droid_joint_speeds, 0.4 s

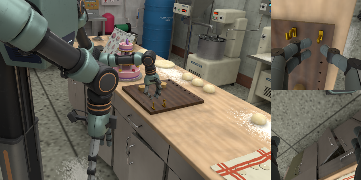R joints -28 119 130 -88 51 137, 360 -360 266, 0 0 -100, 0 100 0, 126, tips 0 -75 146, 12 74 147, -12 74 147. L joints 2 29 99 21 -91 40, 470 409 100, 17 12 -98, -79 -57 -21, 15, tips 0 16 145, 12 -15 146, -12 -16 147. Torso joints 928. Base. Camera 505 -902 727, -10 91 -41, 99 13 6

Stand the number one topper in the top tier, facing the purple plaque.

[0.00, 0.01, 0.00, 0.00, -0.01, 0.00, 0.00, 0.000, 0.000, 0.000, 0.000, 0.000, 0.000, 0.000, 0.000, 0.000, -0.01, -0.10, -0.18, -0.09, 0.17, -0.07, 0.88, 0.000, 0.000, 0.000, 0.000, 0.000, 0.000, 0.000, 0.000, 0.000, 0.000, 0.000, 0.000, 0.000]
